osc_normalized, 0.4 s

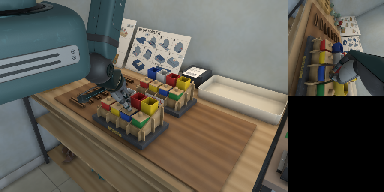R 367 141 116, 35 -22 -91, 59 81 3, 2, tips 15 34 125, 16 57 126, 6 45 63. Base. Camera 19 -326 498, 57 64 -51, 75 -67 0

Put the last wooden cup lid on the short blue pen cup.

[0.000, 0.005, -0.019, 0.011, 0.002, -0.002, 1.00, 0.000, 0.000, 0.000, 0.000, 0.000, 0.000, 0.000, 0.000, 0.000, 0.000, 0.000, 0.000]
